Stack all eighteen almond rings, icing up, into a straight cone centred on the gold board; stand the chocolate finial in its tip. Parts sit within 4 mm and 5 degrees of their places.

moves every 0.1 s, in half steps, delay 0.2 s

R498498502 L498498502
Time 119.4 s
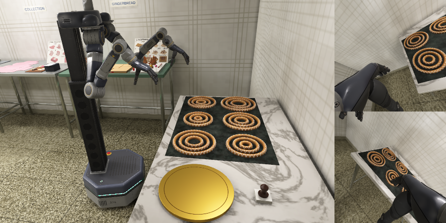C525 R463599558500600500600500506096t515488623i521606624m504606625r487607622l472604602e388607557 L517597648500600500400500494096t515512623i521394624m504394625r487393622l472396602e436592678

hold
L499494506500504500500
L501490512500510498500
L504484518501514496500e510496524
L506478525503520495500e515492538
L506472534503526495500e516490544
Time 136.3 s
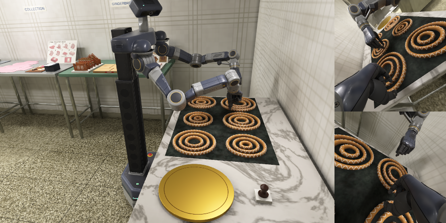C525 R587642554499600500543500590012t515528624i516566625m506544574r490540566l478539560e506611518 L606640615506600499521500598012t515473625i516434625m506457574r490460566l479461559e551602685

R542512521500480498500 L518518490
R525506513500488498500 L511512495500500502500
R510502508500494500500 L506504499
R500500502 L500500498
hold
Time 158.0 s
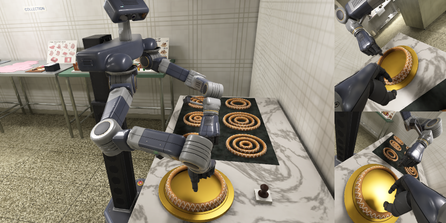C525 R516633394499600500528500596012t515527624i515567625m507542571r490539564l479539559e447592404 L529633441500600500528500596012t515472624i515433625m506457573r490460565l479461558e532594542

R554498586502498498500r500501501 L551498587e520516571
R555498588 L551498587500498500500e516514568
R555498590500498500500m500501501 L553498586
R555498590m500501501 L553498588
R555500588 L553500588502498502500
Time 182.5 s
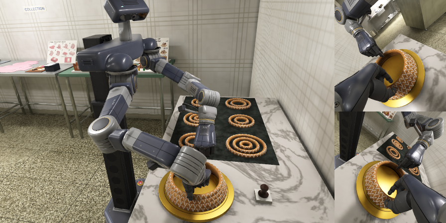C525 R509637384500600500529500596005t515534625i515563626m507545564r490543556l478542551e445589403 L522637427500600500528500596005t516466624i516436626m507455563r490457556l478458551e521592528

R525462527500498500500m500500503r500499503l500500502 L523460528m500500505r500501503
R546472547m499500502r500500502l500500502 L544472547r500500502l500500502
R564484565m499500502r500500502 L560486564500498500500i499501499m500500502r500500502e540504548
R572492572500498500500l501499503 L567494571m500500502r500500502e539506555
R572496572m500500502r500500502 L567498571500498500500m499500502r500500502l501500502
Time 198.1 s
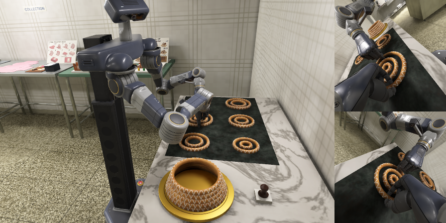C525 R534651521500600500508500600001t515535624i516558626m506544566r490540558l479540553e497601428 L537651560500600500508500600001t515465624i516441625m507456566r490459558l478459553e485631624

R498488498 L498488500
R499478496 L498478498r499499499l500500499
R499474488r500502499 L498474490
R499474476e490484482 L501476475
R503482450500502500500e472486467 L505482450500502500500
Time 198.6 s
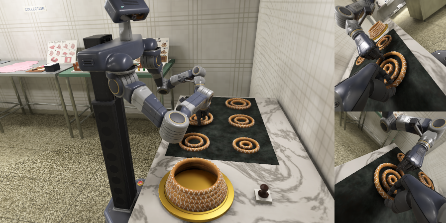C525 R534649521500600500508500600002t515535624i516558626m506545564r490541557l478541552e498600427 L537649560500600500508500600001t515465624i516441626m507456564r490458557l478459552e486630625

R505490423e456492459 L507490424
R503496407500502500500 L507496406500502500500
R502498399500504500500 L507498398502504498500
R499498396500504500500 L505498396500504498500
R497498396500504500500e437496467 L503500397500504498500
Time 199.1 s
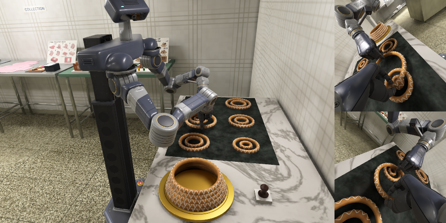C525 R535645503500600500510500600001t515535624i516559626m506545564r490543556l478541552e488597419 L539645541499600500510500600001t515465624i516441626m507456563r490458557l478459551e499628621

R495500399498504500500e440492471 L501500397500504498500
R493500397498504500500e441496476 L499500398498504500500
R491500397500506500500e442496480 L497500396498504500500
R487498398500506500500e445494484 L495498397500504498500
R485496399498504500500e450494487 L491496397500506498500
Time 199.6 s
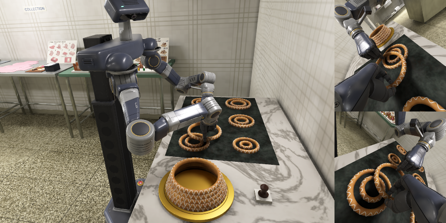C525 R534645474500600501514499599001t515535624i516559626m506545564r490543556l478541552e469598410 L540645513499600500514500599001t515464624i516441626m507456563r490458557l478459551e519623606

R483492399498506500500e457490489 L489492400498506498500
R480478404498506502500e460482488 L488478404498506498500
R480460410498506500500e467476489 L487462409
R480442420e473466488 L488442419500504498500t500493498r500499500
R480430429500504500500e479462488 L487430427498504498500i502509497
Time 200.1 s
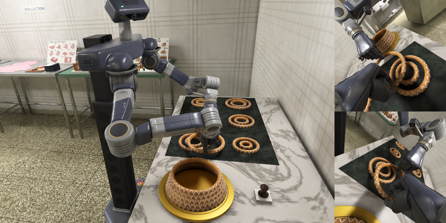C525 R530641446500600500519500598001t515535624i516559626m506545564r490543556l478541552e455595406 L538641485500600501519500598001t515464624i516441626m507456563r490458557l478459551e531616584

R479438425500504502500e484468491 L483438424498504500500
R475456416498504502500e480474494 L481456416500504500500
R469478409498506500500e481482496 L477476407500506500500
R466492405e481488498 L472490404
R464498404500504500500e485484497 L470498404498504498500
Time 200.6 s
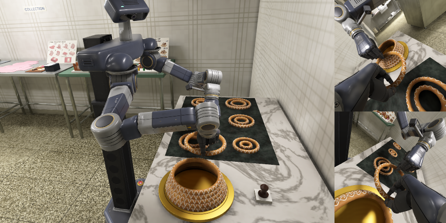C525 R525627426500600500523500597001t515535624i516559626m506545564r490543556l478541552e447587403 L534628464500600501523500597001t515464624i516441626m507456563r490457557l478459551e537602561

R462500406500504500500 L468500407498504498500
R459502411498504500500 L467502409
R461502417 L466502415500504498500
R466500432498502500500e507484496 L470502431
R474498450e509482496 L476500448
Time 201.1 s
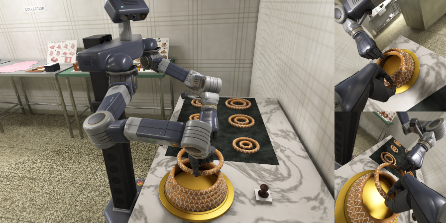C525 R514627397501600501527499596001t515535624i516559626m506545564r490543556l478541552e442584403 L525627435499600501527499596001t515464624i516441626m507456563r490457557l478459551e529593536

R483498471 L487500470
R491498490 L493500489
R498498498
hold
hold
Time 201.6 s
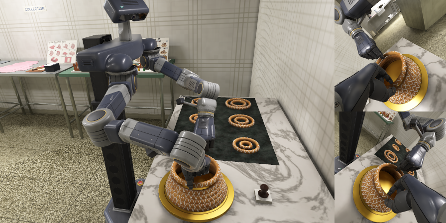C525 R509627387501600500528500596001t515535624i516559626m506545564r490543556l478541552e443582402 L520628424500600501528499596001t515464624i516441625m507456563r490457557l478459551e519587524

R498498502
R498498502500502500500
hold
L499498506
L500498508
hold
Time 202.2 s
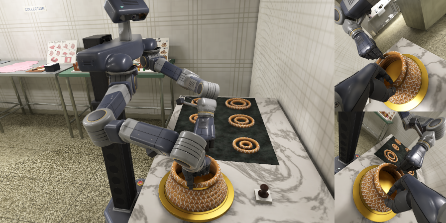C525 R509628386500600500529500596001t515535624i516559626m506545564r490543556l478541552e443582402 L520628424500600500528500596001t515464624i516441625m507456563r490457557l478459551e519587524

hold
L497498505
hold
R498502500 L499502504
R498510502 L499512506
R498518502 L499520506
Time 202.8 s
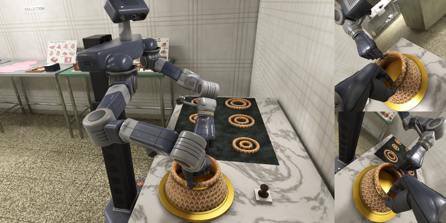C525 R509628387500600500528500596001t515536624i516559626m506545564r490543556l478541552e443582402 L520627424500600500528500596001t515464624i516440626m507456563r490457557l478459551e520588525

R498516502 L499516506
R498508502 L499510504
hold
R496500501
Rt502508498
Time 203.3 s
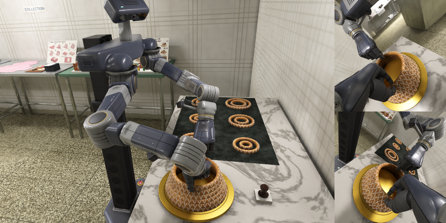C525 R510631387500600500528500596001t515536624i516559626m506545564r490543556l478541552e443584403 L520631424500600500528500596001t516464624i516440626m507456563r490457557l478459551e520590525

hold
Rt501505499i500494499 Lt500496499i501506498
Rt500501500i500499500 L499500504t500499500i500501500
R498498502t500499500i500501500 Lt500501500i500499500
R498498502t500497500i500502500 L499498504t500503500i500498500
R498494502t500496500i500503500 L499494504t500504500i500497500
R498488502t500493500i499506499m500500502r500499501l500499501 L497488503t500506500i500495500m500500502r500501501l500501501
R498478502m500499505r500498504l500499504 L497478503t500505500i499496499m500501505r500502503l501501504
R497468505i499503500m500500505l500499503 L497468503t500504500m500500506r500503504l500501503e502478498
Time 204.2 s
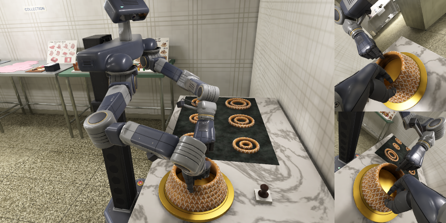C525 R509631386500600500529500596006t515533625i516562626m506545564r490543556l478541552e443584403 L521631425500600501528499596005t515467624i516437626m507456563r490457557l478459551e520590525

R502460510m500499507r500497504l501498503 L502460510i499500500m500500506r500501506l501501506
R511458522i500499500r500499505l501498503 L511458522m500500505
R524464542l501499503e511484495 L524462542r500499503l501501504
R540476567m500500502r500501503e512490497 L538476567m499500502r500500502
R552486585500498500500r500500502l500500502 L550488585m499500502r500500502
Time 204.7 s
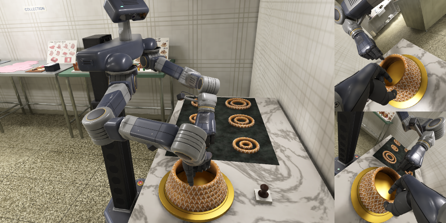C525 R510622388500600500529500596013t515528624i515567626m507543572r490539562l478539556e443580402 L522622426500600500528499596012t515472624i515433625m507456571r490460563l479461558e522586526

R556494592 L553496590
R555498590r500500501e533510501 L553500588500498502500m500500501r500500501e539520573
R553498588e539506501 L553500586
R553498588500498500500e544502502 L551500589
R553500590e548502503 L551498589500500500500
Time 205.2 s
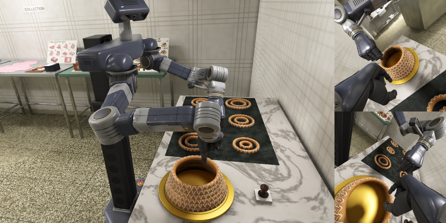C525 R525619410500600500528500596012t514527625i515566626m507543574r490540566l478538559e448580402 L535619447500600500527500596012t515472624i515434626m506457574r490460566l479461560e535591545

R555500590e553506506 L553502588
R555502588502498498500e558506509 L553502588500498500500
R555506588e562502512 L553506586
R555510588500498500500e563504516 L553510586
R555512588e568504521 L553512586502498500500
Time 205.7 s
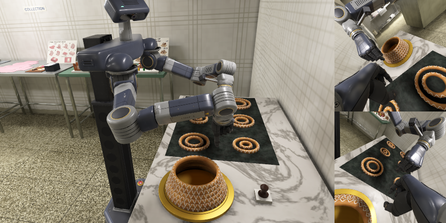C525 R540619434500600500526500597012t514527625i515566626m507543574r490540566l478538559e462581403 L550620471500600499526501597012t515472624i515434626m506457574r490460566l479461560e540597565

R555514588e565504524 L553514586
R553514588500498498500e568504530 L551514587
R553514586e572502535 L550516585500498502500
R555514588e569502540 L553516586
R555514588e572502547 L553516586
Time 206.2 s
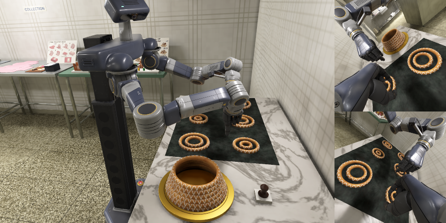C525 R556623458499600500524501597012t514527625i515566626m507543574r490540566l478538559e480582409 L565623495500600500525500597012t515472624i515434626m506457574r490460566l479461560e540601582

R553516588500498498500e569502552 L553514586502498500500
R553516586e569502558 L550516585
R553516586e566506565 L550516585500498498500
R553516586502498500500e562508572 L550516585
R552518585e561502578 L552518585
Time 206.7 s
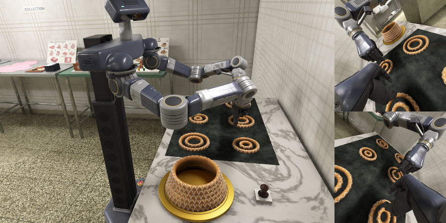C525 R571628481500600499523501597012t514527625i515566626m507543574r490540566l478538559e499582423 L580628518500600500523500597012t515472624i515434626m506457574r490460566l479461560e538602594

R552522583 L549522581
R546524574 L543524572502498500500
R534524558 L533522556
R521518538 L521518540
R511510520 L511510520
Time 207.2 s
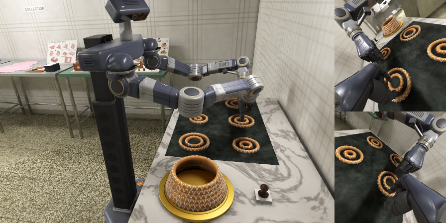C525 R586634504499600500522500598012t514527625i515566626m507543574r490540566l478538559e515583444 L594634541500600500522500598012t515472624i515434626m506457574r490460566l479461560e537600600

R504504507 L504504507
R498500500500500498500 L500500500500500500500
hold
hold
hold
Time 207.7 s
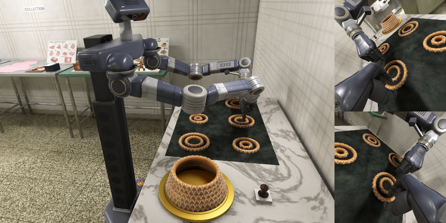C525 R590637510500600500522500598012t514527625i515566626m507543574r490540566l478538559e518584451 L598637547500600500522500598012t515472624i515434626m506457574r490460566l479461560e538599600

hold
hold
L495498497
L495498495
hold
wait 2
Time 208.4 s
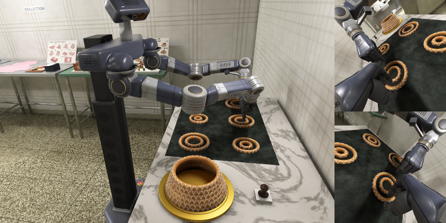C525 R590637510500600500522500598012t514527625i515566626m507543574r490540566l478538559e518584451 L598637546500600500522500598012t515472624i515434626m506457574r490460566l479461560e538599600

B500503500
B500511500
B500523500
L499500506 B500535500
B500545500
B500552500
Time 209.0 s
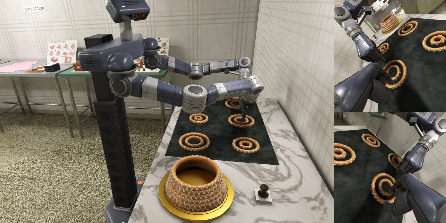C525 R591637513500600500522500598012t514527625i515566626m507543574r490540566l478538559e519584456 L598637549500600501522500598012t515472624i515434626m506457574r490460566l479461560e539599604

B500556500
B500558500
B500558500
B500555500
B500549500
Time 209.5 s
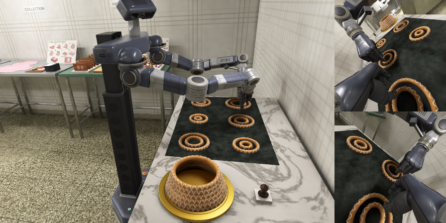C525 R597637543500600500522500598012t514527625i515566626m507543574r490540566l478538559e525584483 L605637579500600500522500598012t515472624i515434626m506457574r490460566l479461560e545599632

B500541501
B500531501
R496498493 B500520500
hold
hold
